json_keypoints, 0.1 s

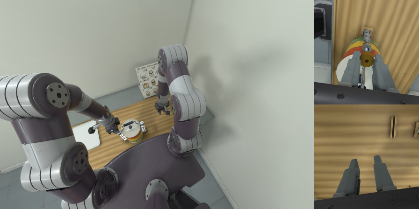R 338 -238 160, 0 0 -100, -9 100 0, 28. L 319 95 232, 0 0 -100, 100 -3 0, 25. Base. Camera 4 -32 885, 47 -24 -85, -45 -89 0
{"right": {"points": [337.9, -238.2, 280.0, 340.0, -262.4, 160.1, 335.8, -214.6, 159.9]}, "left": {"points": [319.2, 95.1, 351.6, 341.6, 94.3, 231.5, 296.5, 95.7, 231.6]}, "base": [0.0, 0.0, 0.000]}

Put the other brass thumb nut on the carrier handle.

{"right": {"points": [337.7, -238.2, 280.0, 339.9, -262.4, 160.1, 335.7, -214.7, 159.9]}, "left": {"points": [318.4, 95.7, 345.8, 337.8, 94.9, 225.7, 298.7, 96.1, 225.8]}, "base": [-0.1, 0.1, 0.000]}
